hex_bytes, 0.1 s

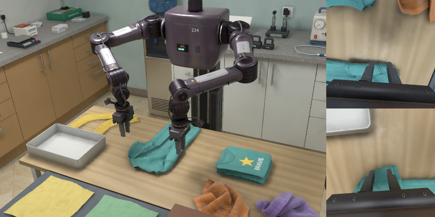R -226 888 1430, 0 100 0, 46 0 89, 30. L 30 877 1252, 0 100 0, -46 0 -89, 31. Base. Camera 985, -2 47 88, 100 5 0

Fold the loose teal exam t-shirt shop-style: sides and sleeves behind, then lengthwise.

7EB81A80A7FF800791B927D07C380B800800800BFF800800800
